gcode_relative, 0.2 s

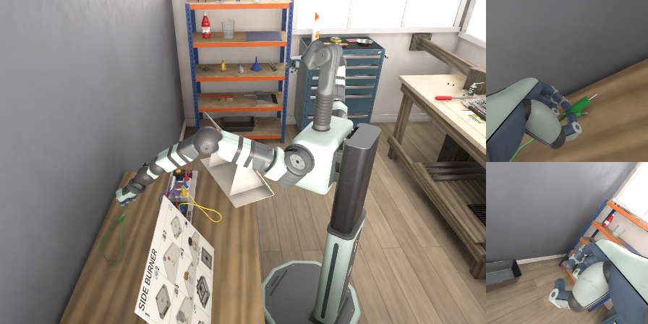R 492 -622 1181, 33 25 -91, 90 -37 22, 11, tips 15 23 91, 15 56 92, 5 37 62, -9 33 55. L 643 477 942, 26 -24 -94, -67 -74 0, 0, tips 15 -29 90, 16 -45 91, 5 -36 55, -9 -35 50. Base. Camera -336 1129 1839, 46 -70 -55, -84 -54 -1

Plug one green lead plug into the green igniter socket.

T1 G91 G1 X0.0 Y0.0 Z0.0 A0.0 B0.0 C0.0 S10.7
T2 G91 G1 X0.4 Y-1.2 Z4.8 A1.5 B-0.2 C-1.5 S0.0
T2 M100 (ring) 0.0 -0.9 -1.5
